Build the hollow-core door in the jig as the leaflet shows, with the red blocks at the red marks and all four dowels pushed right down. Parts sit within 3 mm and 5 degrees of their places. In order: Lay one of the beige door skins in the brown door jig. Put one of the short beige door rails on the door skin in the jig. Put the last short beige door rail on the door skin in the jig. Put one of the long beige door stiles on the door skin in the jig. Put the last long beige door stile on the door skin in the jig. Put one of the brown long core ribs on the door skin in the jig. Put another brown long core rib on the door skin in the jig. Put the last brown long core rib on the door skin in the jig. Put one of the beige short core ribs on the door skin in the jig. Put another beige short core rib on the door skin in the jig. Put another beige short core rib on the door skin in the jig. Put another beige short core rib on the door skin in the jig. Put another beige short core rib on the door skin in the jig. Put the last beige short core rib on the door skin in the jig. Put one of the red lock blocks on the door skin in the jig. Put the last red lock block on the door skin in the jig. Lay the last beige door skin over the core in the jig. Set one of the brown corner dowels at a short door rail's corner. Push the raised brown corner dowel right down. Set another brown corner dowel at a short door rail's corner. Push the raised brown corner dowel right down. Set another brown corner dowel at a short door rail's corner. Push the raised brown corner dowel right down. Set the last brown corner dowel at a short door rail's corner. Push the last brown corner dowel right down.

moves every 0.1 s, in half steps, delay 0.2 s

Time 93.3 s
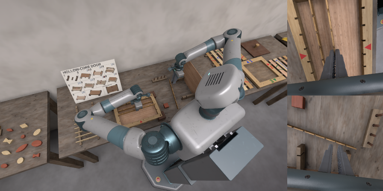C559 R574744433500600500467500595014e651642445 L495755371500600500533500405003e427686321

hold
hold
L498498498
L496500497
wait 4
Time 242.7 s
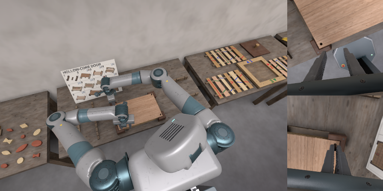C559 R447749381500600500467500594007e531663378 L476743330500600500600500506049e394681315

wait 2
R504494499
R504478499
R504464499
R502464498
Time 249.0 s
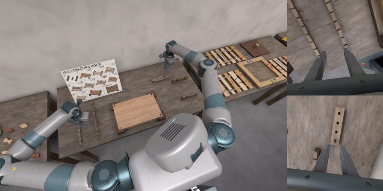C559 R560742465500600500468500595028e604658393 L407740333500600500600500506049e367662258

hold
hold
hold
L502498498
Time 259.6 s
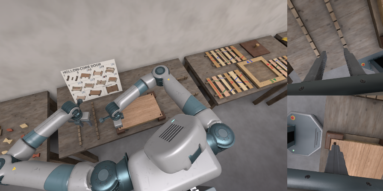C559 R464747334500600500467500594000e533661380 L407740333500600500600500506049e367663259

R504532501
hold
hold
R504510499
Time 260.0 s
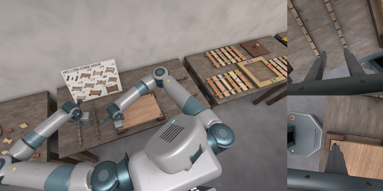C559 R464750334500600500467500594000e533663380 L407740333500600500600500506049e367663259

hold
hold
R504510497
R503516496
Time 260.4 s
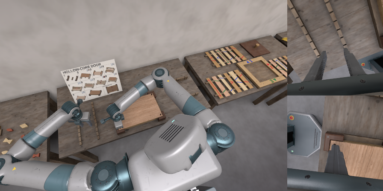C559 R464751334500600500467500594000e533664380 L407740333500600500600500506049e367663259

R503522496
R504526497
R504526499
R504522499
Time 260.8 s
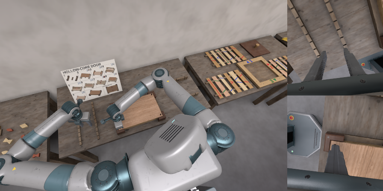C559 R464752334500600500467500594000e533664380 L407740333500600500600500506049e367663259

hold
R504516499
hold
hold
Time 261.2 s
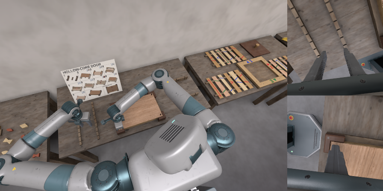C559 R464754334499600500467500594000e533666379 L407740333500600500600500506049e367663259

R508484501e500484502
R517454506500500498540
R551438523500500500540
R589436542500500500540
R625454559500500500520
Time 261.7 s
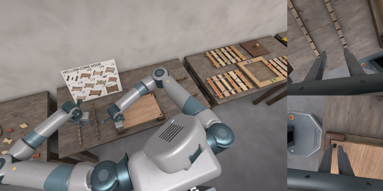C559 R466749335500600500467500594041e535662381 L407740333500600500600500506049e367663259

R642468569
R648478572e652472553
R650482572e658470543
R650484572
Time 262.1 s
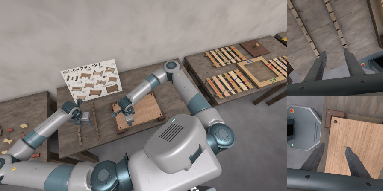C559 R486743345499600500467500594061e556656390 L407740333500600500600500506049e367663259

R652484573
R652486573
R654488573
R652490573e677482487
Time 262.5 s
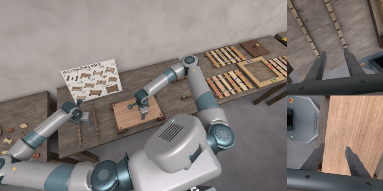C559 R510741357499600500467500594061e583652395 L407740333500600500600500506049e367663258

R652492573e679478476
R652494573
R652496573
R654498573
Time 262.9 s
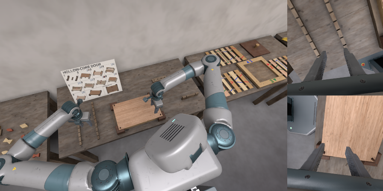C559 R533740369499600500467500594061e612649391 L407740333500600500600500506049e367663258

R652498573
R652500573e650496423
R652500573e638496418
R650500572e624494416
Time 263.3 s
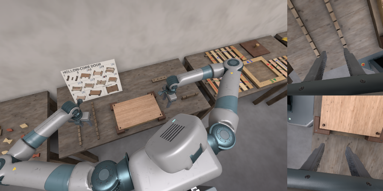C559 R557740380500600499467500594061e639648381 L407740333500600500600500506049e367663258

R644502570
R619502558
R591500544
R555500526
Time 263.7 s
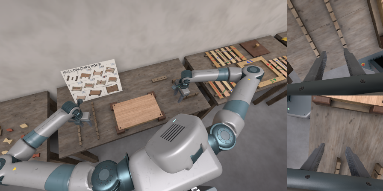C559 R580740391499600499467500594061e658648367 L407740333500600500600500506049e367663258

hold
R510498503
hold
hold
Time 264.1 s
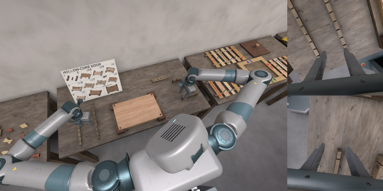C559 R587740395500600500467500594061e662649363 L407740333500600500600500506049e367663258

hold
hold
hold
R498500498
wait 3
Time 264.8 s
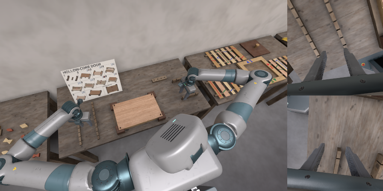C559 R587740395500600500467500594061e662649363 L407740333500600500600500506049e367663258

hold
hold
hold
hold
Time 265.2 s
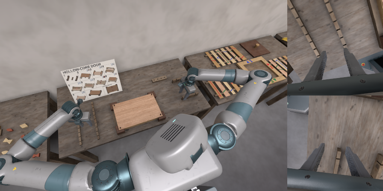C559 R587740395500600500467500594061e662649363 L407740333500600500600500506049e367663258

hold
hold
hold
hold
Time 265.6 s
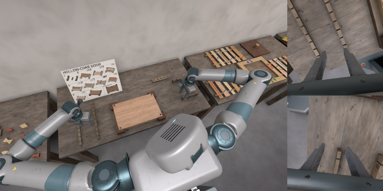C559 R587740395500600500467500594061e662649363 L407740333500600500600500506049e367663258

done
